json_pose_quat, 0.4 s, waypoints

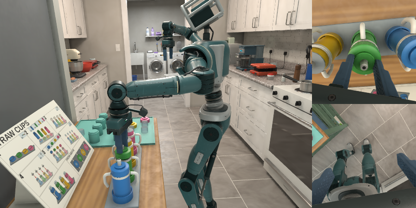R 316 -157 371, 0 0 -100, 0 -100 0, 110. L 190 692 144, 0 0 -100, -11 99 0, 34. Base. Camera -205 1281 522, 38 -87 -30, -92 -39 -3
{"right": {"position": [0.316, -0.157, 0.371], "rotation": [0.001, -1.000, 0.000, 0.001], "gripper": 0.110}, "left": {"position": [0.190, 0.692, 0.144], "rotation": [0.000, -0.056, 0.998, 0.000], "gripper": 0.034}, "base": [0.000, 0.000, 0.000]}

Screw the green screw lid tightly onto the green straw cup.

{"right": {"position": [0.316, -0.156, 0.371]}, "left": {"position": [0.190, 0.691, 0.133], "rotation": [0.003, 0.283, 0.959, -0.001], "gripper": 0.019}}
